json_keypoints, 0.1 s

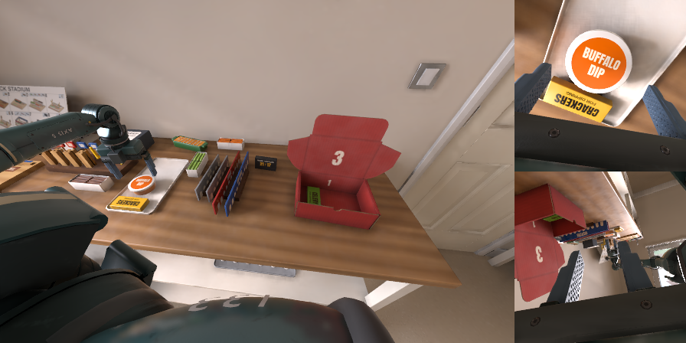R 428 -321 204, -10 86 -51, -99 -11 0, 40. L 321 623 82, 0 0 -100, 57 -82 0, 106. Base. Head 27 40. Camera 105 38 475, 68 35 -64, 45 -89 0
{"right": {"points": [439.5, -423.7, 264.6, 457.7, -317.5, 203.8, 397.6, -324.4, 203.9]}, "left": {"points": [320.5, 623.5, 201.7, 356.4, 571.4, 81.7, 284.9, 675.5, 81.6]}, "base": [0.0, 0.0, 0.000], "head": [0.468, 0.699]}

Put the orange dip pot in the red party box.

{"right": {"points": [439.5, -423.3, 264.6, 457.6, -317.1, 203.7, 397.6, -324.0, 203.8]}, "left": {"points": [322.5, 626.2, 182.6, 358.5, 574.1, 62.7, 286.9, 678.2, 62.6]}}
